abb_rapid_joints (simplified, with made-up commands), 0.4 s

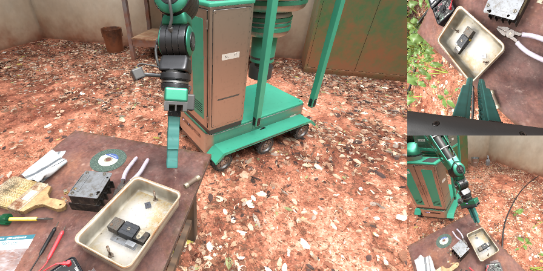R joints -48 70 15 86 12 -6 -112, 685 596 101, 29 41 -87, -27 -83 -48, 12. Camera 834 1008 477, -41 -71 -57, -87 49 0
MoveAbsJ [-48.5,70.0,15.2,86.0,12.3,-6.2,-112.1], v10, fine, tool0;
g_MoveTo 12.2;

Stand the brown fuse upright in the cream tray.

MoveAbsJ [-61.0,70.3,9.3,86.4,23.6,-4.2,-118.8], v150, fine, tool0;
g_MoveTo 36.0;
